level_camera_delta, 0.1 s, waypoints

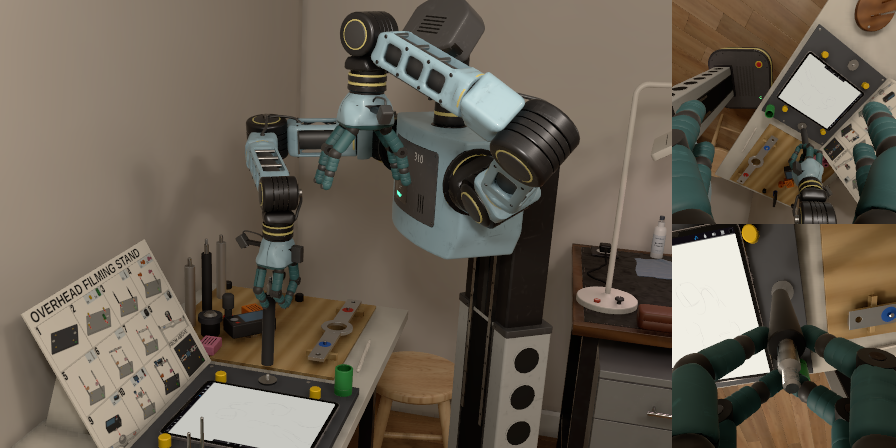R -94 624 1499, 0 100 1, 42 -1 91, 17, tips 18 -15 129, 19 18 131, -19 5 126, -19 -5 126. L 53 308 1260, 0 100 0, -95 0 -31, 112, tips 19 66 131, 19 -66 131, -19 -66 131, -19 66 131. Base. Camera 820, 1 29 96, 100 -4 0

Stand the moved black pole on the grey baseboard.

R500519499503500499486t500527486i500458472m500472480r500528480 L500500499500501500500 B500500500
